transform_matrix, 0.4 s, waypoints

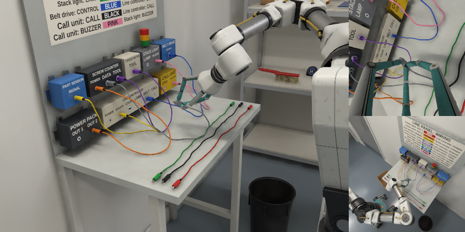R 603 -191 111, 74 -11 -67, -66 9 -75, 13, tips 0 -24 200, 8 1 197, -7 1 197. Base. Camera -56 759 584, 54 -73 -41, -81 -58 -4
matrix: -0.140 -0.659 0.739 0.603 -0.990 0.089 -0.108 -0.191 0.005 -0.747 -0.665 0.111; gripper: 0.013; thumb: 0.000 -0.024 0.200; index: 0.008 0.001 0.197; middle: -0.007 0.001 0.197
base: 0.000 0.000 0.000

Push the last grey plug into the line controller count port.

matrix: 0.083 -0.679 0.730 0.732 -0.997 -0.058 0.059 -0.162 0.002 -0.732 -0.681 0.071; gripper: 0.000; index: -0.004 0.000 0.193; middle: 0.005 0.000 0.193
